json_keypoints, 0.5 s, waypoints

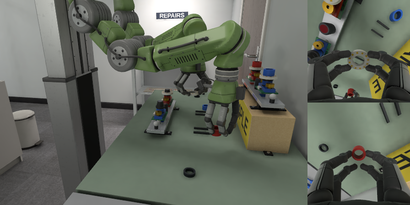R 536 -284 87, 0 0 -100, 54 84 0, 28, tips 18 -22 147, 18 22 146, -18 11 144, -18 -11 143. L 438 -55 119, 2 -1 -100, 87 49 2, 34, tips 19 26 130, 18 -25 130, -18 -25 130, -18 24 130. Base. Camera 471 -873 366, -22 92 -33, 97 22 -2
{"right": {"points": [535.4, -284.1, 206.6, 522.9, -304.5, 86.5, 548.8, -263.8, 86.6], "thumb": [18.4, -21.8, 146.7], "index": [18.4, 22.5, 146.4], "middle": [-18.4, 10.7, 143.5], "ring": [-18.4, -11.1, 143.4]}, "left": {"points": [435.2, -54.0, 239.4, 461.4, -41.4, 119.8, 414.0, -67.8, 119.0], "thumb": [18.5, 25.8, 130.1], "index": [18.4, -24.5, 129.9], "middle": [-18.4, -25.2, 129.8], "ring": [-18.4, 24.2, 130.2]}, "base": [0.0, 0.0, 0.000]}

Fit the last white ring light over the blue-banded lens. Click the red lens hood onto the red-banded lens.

{"right": {"points": [510.8, -366.6, 205.3, 501.9, -380.8, 85.3, 519.5, -353.2, 85.2], "thumb": [18.4, -10.8, 143.6], "index": [18.4, 7.7, 141.6], "middle": [-18.4, 6.4, 142.1], "ring": [-18.4, -6.9, 142.0]}, "left": {"points": [330.8, -123.8, 244.8, 350.6, -117.9, 124.9, 313.5, -132.4, 124.7], "thumb": [18.5, 21.3, 128.2], "index": [18.4, -16.9, 126.4], "middle": [-18.4, -17.6, 126.4], "ring": [-18.4, 15.5, 126.7]}, "base": [0.2, 0.1, 0.000]}
